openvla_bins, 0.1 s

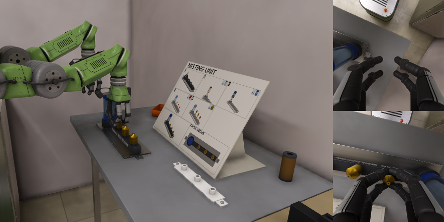R -186 46 1051, -4 96 29, -66 -25 71, 0, tips 19 -4 146, 18 6 146, -18 5 146, -18 -5 146. L -342 -91 1213, -3 95 30, -76 -22 61, 25, tips 19 20 146, 18 -21 147, -18 -20 147, -18 20 146. Base. Camera 418, 4 -95 -30

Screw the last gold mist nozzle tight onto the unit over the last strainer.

128 128 128 126 171 141 0 128 128 128 128 128 128 128 128 128 128 128 128 128 128 128 128 128 128 50 128 128 128 128 128 128 128 128 128 128 128 128 128 128 128
